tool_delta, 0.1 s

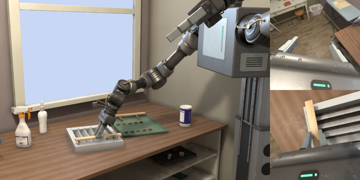R -184 556 1501, -46 87 -17, -35 0 94, 25. L 108 21 807, -76 61 -23, -11 23 97, 110. Base. Camera 630, 0 21 98, 100 -1 0

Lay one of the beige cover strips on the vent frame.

R499499502500500500475 L500500500 B500500500
